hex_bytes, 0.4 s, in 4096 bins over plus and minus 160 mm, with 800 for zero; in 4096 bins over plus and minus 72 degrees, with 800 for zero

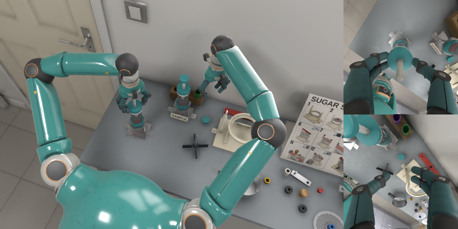R 163 892 647, -1 100 0, 87 1 49, 45, tips 0 -32 146, 12 30 147, -12 30 146. L -129 930 604, 1 100 1, 92 -1 38, 47, tips 0 32 145, 12 -33 146, -12 -32 146. Base. Camera 1977, 1 86 52, 100 -1 0

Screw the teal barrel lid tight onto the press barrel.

800800800800800800A528008008008008008008008008007FA7F88068017EEC47BF1800800800800800800800800800800800800
